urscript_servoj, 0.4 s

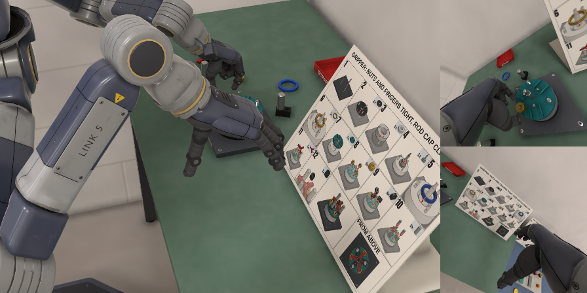R joints 90 71 -50 118 77 -99 15, 375 -381 327, 0 0 -100, 100 0 0, 96, tips 15 -12 123, 21 106 124, 4 106 125, -13 107 122, -28 104 102. L joints 36 49 -84 99 15 -88 69, 512 118 101, 0 0 -100, -97 -26 0, 20, tips 15 -22 124, 15 -72 125, 6 -43 74, -10 -41 66, -21 -39 59. Torso joints 657. Base. Camera 199 -974 865, 20 74 -64, 96 -28 -2
servoj([1.5721, 1.2381, -0.8666, 2.0584, 1.3504, -1.7201, 0.2607]) # right
rq_move(0) # right
set_thumb([0.015, -0.012, 0.123]) # right
set_index([0.021, 0.106, 0.124]) # right
set_middle([0.004, 0.106, 0.125]) # right
set_ring([-0.013, 0.107, 0.122]) # right
set_little([-0.028, 0.104, 0.102]) # right
servoj([0.6261, 0.8605, -1.4610, 1.7352, 0.2654, -1.5393, 1.2083]) # left
rq_move(201) # left
set_thumb([0.015, -0.022, 0.124]) # left
set_index([0.015, -0.072, 0.125]) # left
set_middle([0.006, -0.043, 0.074]) # left
set_ring([-0.010, -0.041, 0.066]) # left
set_little([-0.021, -0.039, 0.059]) # left
set_torso([0.657])
set_base([0.000, 0.000, 0.0000])

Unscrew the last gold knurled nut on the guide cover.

servoj([0.6271, 0.8530, -1.4662, 1.7310, 0.2563, -1.5318, 1.2122]) # left
rq_move(202) # left
set_index([0.015, -0.071, 0.125]) # left
set_base([0.000, 0.000, -0.0001])
